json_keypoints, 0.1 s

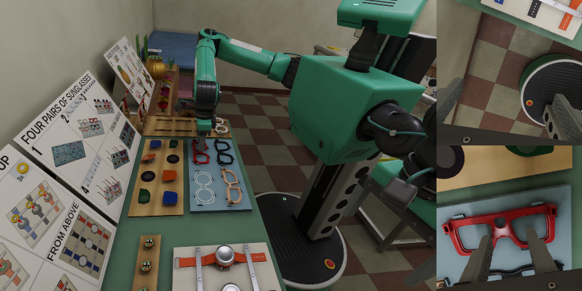R 505 -120 33, 0 -1 -100, -17 -99 1, 41. L 368 447 222, 0 0 -100, 0 -100 0, 110. Base. Camera 710 564 524, -31 -77 -57, -95 30 11
{"right": {"points": [505.1, -119.2, 152.7, 510.4, -89.7, 32.5, 500.0, -150.1, 32.9]}, "left": {"points": [368.0, 447.5, 342.2, 367.7, 382.2, 222.4, 367.6, 512.2, 222.0]}, "base": [0.0, 0.0, 0.000]}

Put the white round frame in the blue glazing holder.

{"right": {"points": [474.5, -158.6, 164.1, 479.2, -129.1, 43.9, 469.9, -189.7, 44.3]}, "left": {"points": [367.2, 446.7, 342.7, 367.1, 381.6, 222.7, 367.1, 511.6, 222.6]}, "base": [0.0, 0.1, 0.000]}
